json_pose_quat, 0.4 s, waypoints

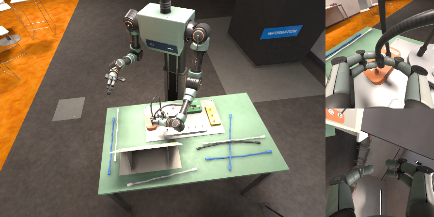R 533 -162 420, 90 44 -1, -17 36 92, 23, tips 0 -20 129, 12 19 131, -12 20 131. L 416 56 113, -18 -90 -40, -93 28 -22, 10, tips 0 15 129, 12 -13 130, -12 -11 130. Base. Camera 1054 489 1188, -54 -30 -78, -44 90 -4
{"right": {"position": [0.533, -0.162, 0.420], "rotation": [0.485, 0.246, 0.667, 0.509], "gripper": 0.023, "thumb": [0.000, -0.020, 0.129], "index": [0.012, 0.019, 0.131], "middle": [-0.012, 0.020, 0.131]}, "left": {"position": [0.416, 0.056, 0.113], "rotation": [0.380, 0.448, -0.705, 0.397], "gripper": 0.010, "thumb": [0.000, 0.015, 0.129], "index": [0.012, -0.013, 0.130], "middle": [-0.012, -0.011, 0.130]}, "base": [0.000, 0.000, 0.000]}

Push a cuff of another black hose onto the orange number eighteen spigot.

{"right": {"position": [0.533, -0.162, 0.421], "rotation": [0.485, 0.245, 0.668, 0.509]}, "left": {"position": [0.434, 0.051, 0.115], "rotation": [0.388, 0.475, -0.673, 0.413], "gripper": 0.000, "thumb": [0.000, 0.000, 0.120], "index": [0.012, 0.000, 0.123], "middle": [-0.012, 0.002, 0.123]}}
